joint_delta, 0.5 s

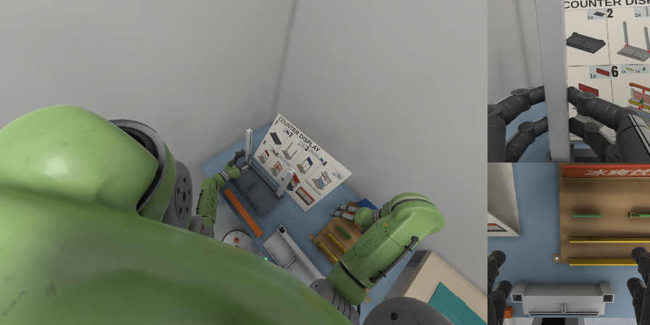R joints 16 -39 66 92 105 165 -159, 362 -274 198, 1 1 -100, -37 -93 -1, 126, tips 18 -74 147, 18 74 147, -18 74 147, -18 -74 147. L joints 33 -15 4 74 127 -67 -18, 499 230 92, 94 -34 -1, -33 -94 -6, 13, tips 19 2 144, 18 -27 145, -18 -25 145, -18 5 144. Torso joints 822. Base. Camera 90 33 842, 43 24 -87, 49 -87 0

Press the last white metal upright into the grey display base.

R500502497501501499501477t500514499i500483499m500483499r500517499 L499500502502498503502503t500502500i500499500m500499500r500501500 B500500500
